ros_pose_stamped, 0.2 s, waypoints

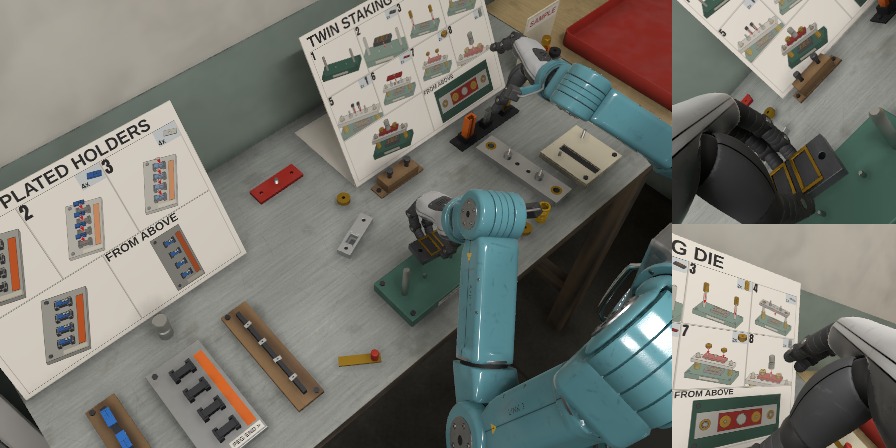R 570 -196 174, 54 5 -84, 65 -65 38, 96, tips 15 -12 123, 21 106 124, 4 106 125. L 418 104 105, 0 -1 -100, -99 10 0, 34, tips 15 -23 124, 23 -71 125, 5 -72 125. Base. Camera 29 614 1006, 46 -37 -81, -64 -77 -2
right_pose: {position: {x: 0.5703, y: -0.1956, z: 0.1737}, orientation: {x: 0.870, y: 0.405, z: 0.266, w: 0.096}}
right_gripper: {position: 0.0960}
right_thumb: {thumb_x: 0.0151, thumb_y: -0.0121, thumb_z: 0.1230}
right_index: {index_x: 0.0212, index_y: 0.1057, index_z: 0.1242}
right_middle: {middle_x: 0.0041, middle_y: 0.1064, middle_z: 0.1253}
left_pose: {position: {x: 0.4178, y: 0.1035, z: 0.1046}, orientation: {x: 0.670, y: -0.743, z: 0.002, w: 0.001}}
left_gripper: {position: 0.0336}
left_thumb: {thumb_x: 0.0151, thumb_y: -0.0232, thumb_z: 0.1242}
left_index: {index_x: 0.0227, index_y: -0.0712, index_z: 0.1253}
left_middle: {middle_x: 0.0049, middle_y: -0.0724, middle_z: 0.1251}
base: {forward: 0.0000, left: 0.0000, turn_left: 0.000}

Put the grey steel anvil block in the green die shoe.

right_pose: {position: {x: 0.5700, y: -0.1959, z: 0.1741}, orientation: {x: 0.869, y: 0.406, z: 0.266, w: 0.092}}
right_thumb: {thumb_x: 0.0150, thumb_y: -0.0120, thumb_z: 0.1231}
right_index: {index_x: 0.0212, index_y: 0.1056, index_z: 0.1243}
right_middle: {middle_x: 0.0040, middle_y: 0.1063, middle_z: 0.1253}
left_pose: {position: {x: 0.4141, y: 0.0987, z: 0.0702}, orientation: {x: 0.701, y: -0.713, z: 0.002, w: 0.005}}
left_gripper: {position: 0.0198}
left_thumb: {thumb_x: 0.0193, thumb_y: -0.0603, thumb_z: 0.1090}
left_index: {index_x: 0.0203, index_y: -0.0469, index_z: 0.1172}
left_middle: {middle_x: 0.0049, middle_y: -0.0586, middle_z: 0.1202}
